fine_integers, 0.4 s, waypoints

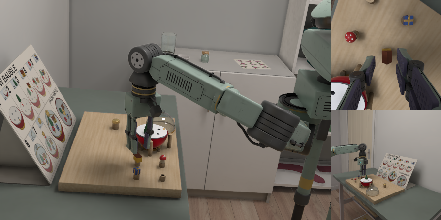R 681 125 100, 0 1 -100, 84 54 1, 33. Camera 618 1220 671, 0 -92 -39, -100 -4 9
68144,12507,9994,-15101,-27514,-134,3304

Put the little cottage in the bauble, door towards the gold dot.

68260,12626,6868,-14956,-27641,-70,3305
